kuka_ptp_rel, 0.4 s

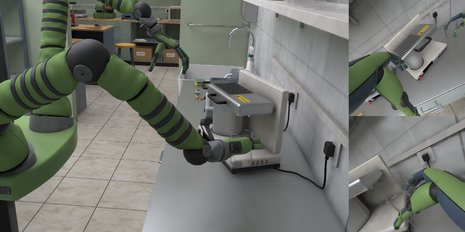R joints 4 52 2 90 -67 -38 87, 794 -43 995, 14 89 -44, 98 -6 19, 78, tips 16 -8 145, 23 86 144, 6 85 144. L joints 3 -7 5 122 -33 31 19, 513 302 1163, 0 0 -100, -100 0 0, 118, tips 15 27 141, 23 -110 144, 6 -110 144. Torso joints 489. Camera 666 -1141 1484, -8 94 -34, 100 9 3

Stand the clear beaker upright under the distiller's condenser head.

R: PTP_REL {A1 0.38, A2 1.99, A3 1.51, A4 -0.47, A5 6.52, A6 -1.03, A7 -0.57}
R: GRIP(64.2)
R: SET_thumb({thumb_x -1.6, thumb_y -0.6, thumb_z -0.7})
